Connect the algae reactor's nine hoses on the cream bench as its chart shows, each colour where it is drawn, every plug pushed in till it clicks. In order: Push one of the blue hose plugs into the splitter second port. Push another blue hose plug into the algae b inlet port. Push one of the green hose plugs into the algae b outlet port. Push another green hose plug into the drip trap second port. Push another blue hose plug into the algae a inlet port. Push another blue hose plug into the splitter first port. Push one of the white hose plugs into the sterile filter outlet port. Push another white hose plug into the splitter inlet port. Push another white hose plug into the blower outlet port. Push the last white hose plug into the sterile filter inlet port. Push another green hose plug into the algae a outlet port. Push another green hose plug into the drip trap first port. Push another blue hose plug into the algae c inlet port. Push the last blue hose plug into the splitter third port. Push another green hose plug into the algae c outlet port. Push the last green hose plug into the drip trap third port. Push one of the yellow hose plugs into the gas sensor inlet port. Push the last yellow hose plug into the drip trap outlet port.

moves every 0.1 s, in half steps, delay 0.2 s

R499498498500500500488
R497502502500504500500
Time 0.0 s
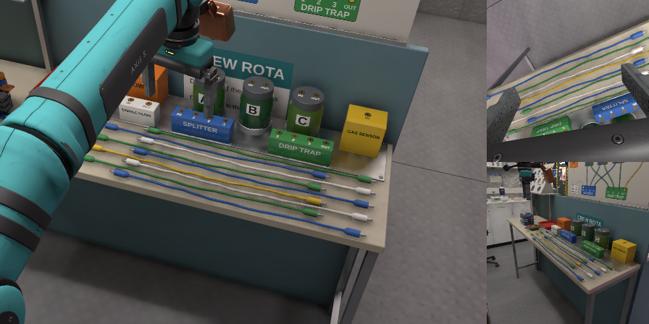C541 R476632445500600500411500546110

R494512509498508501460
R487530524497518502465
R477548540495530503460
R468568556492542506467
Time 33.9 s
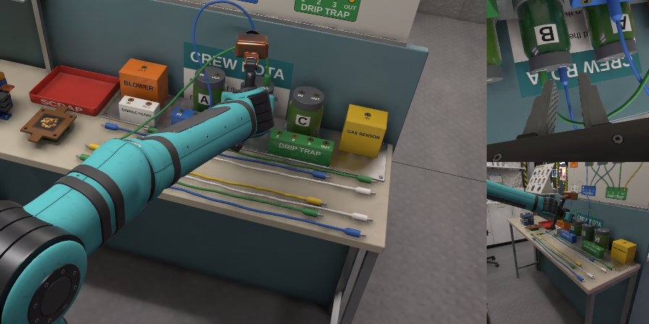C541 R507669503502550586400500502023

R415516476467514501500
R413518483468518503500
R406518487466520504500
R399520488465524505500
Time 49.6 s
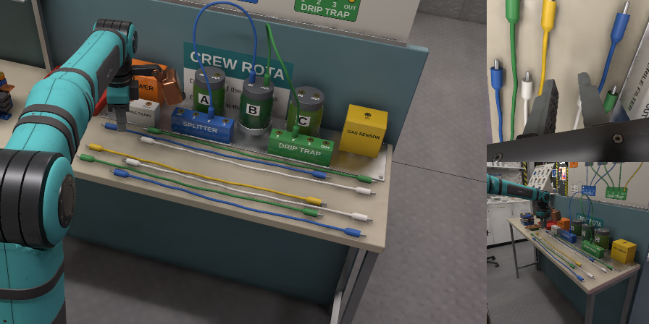C541 R434695508497600500493500600023

R472524544502532506500
R484518523502518503500
R496510508
hold
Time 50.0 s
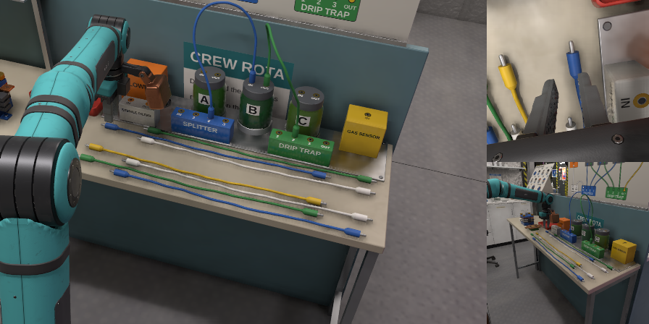C541 R425700522492600502525501597023

hold
hold
hold
hold
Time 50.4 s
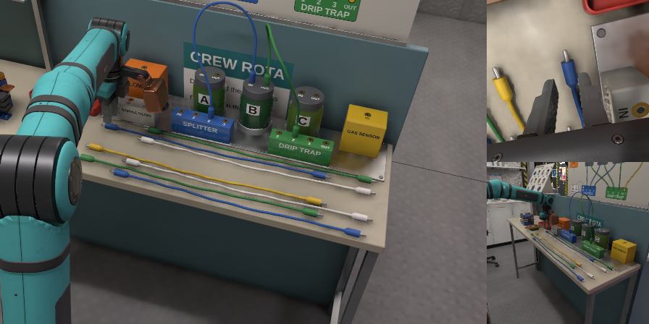C541 R425702523492600503527500596023

hold
R504496495
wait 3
R502498499
R502508499
R501518502
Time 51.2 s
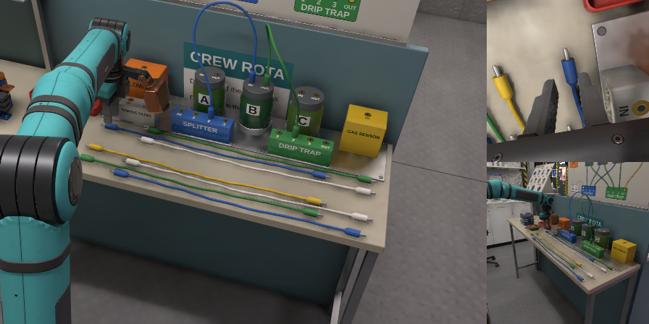C541 R425701522492600503527500596023

R501532502
R501540502
R500536500
R502524499
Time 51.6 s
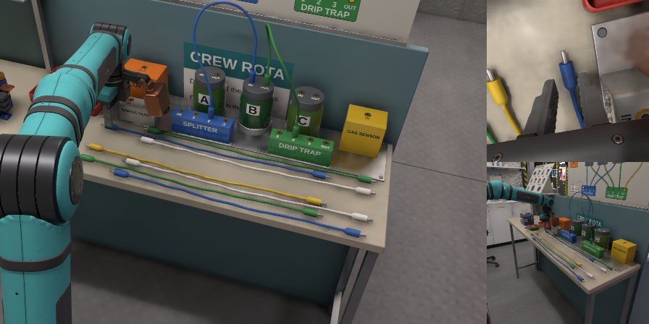C541 R425706523492600502527500596023

R500510497
hold
hold
hold
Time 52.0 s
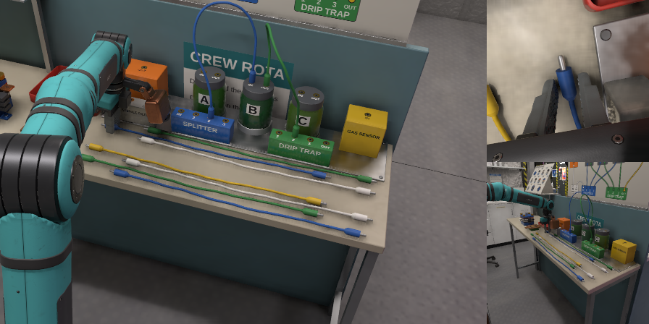C541 R425710523492600503527500596023

R502498499500500500477
hold
hold
hold
hold
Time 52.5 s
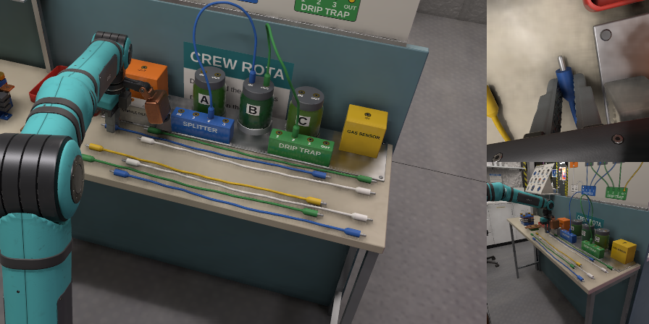C541 R425710523492600502527500596014

hold
R500490497
R500482497499498498500
R501462492498496494500
R502442486498494487500
R506418474494488475500
R509400464492484464500
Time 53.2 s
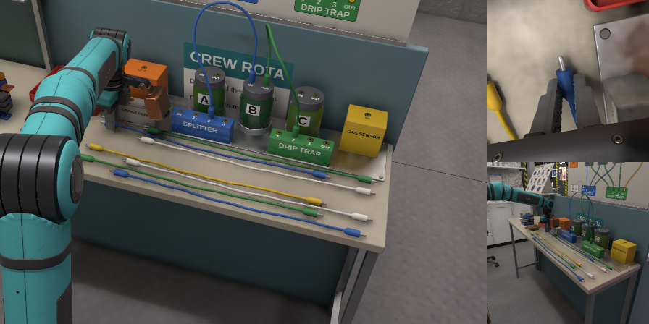C541 R425707523494600501525500597014

R512388455490478451500
R515380448492474442500
R514376446493472437500
R512374450496472435500
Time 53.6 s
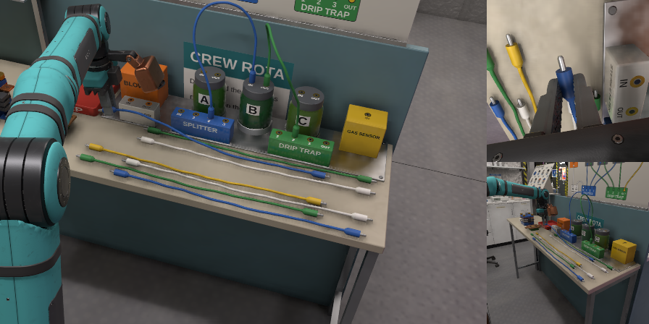C541 R427690517516599498515500599014

R510380462498472433500
R510390476500472434500
R523414501503472434500
R540438526506472435500
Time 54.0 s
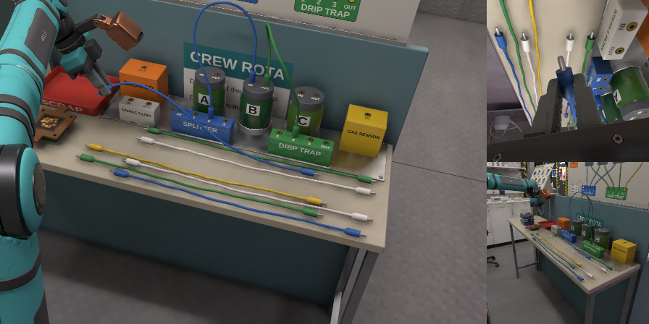C541 R429669509553585502498500600014

R564468550510472434500
R582488565511472436500
R594504576515472438500
R599508580516472443500
